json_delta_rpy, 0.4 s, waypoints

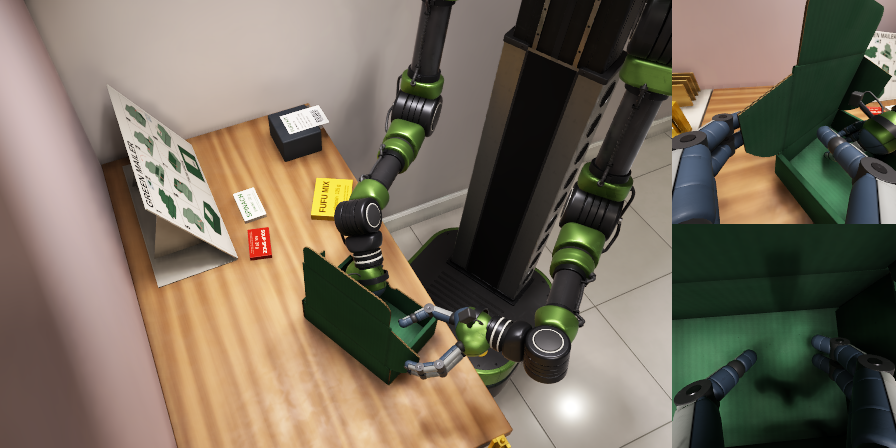R 571 -47 22, 43 -6 -90, -1 -100 6, 60, tips 0 -39 145, 12 38 146, -12 38 146. L 604 129 167, 68 -67 -30, -70 -71 0, 72, tips 0 45 145, 12 -44 147, -12 -44 147. Base. Camera 1060 364 1158, -46 -41 -79, -66 75 -1

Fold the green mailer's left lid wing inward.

{"right": {"position": {"x": -0.8, "y": -0.2, "z": -14.9}, "rotation": {"roll": -0.2, "pitch": 0.6, "yaw": 0.0}, "grip": 0.49, "thumb": {"thumb_x": 0.0, "thumb_y": -4.0, "thumb_z": 0.9}, "index": {"index_x": 0.0, "index_y": 0.4, "index_z": 0.0}, "middle": {"middle_x": 0.0, "middle_y": -3.4, "middle_z": 1.7}}, "left": {"position": {"x": -43.7, "y": -15.6, "z": -2.6}, "rotation": {"roll": -0.1, "pitch": 0.1, "yaw": 0.4}, "thumb": {"thumb_x": 0.0, "thumb_y": -0.3, "thumb_z": 0.0}, "index": {"index_x": 0.0, "index_y": -0.3, "index_z": 0.0}, "middle": {"middle_x": 0.0, "middle_y": 0.5, "middle_z": 0.0}}, "base": {"forward": -0.4, "left": 0.5, "turn_left": 0.0}}
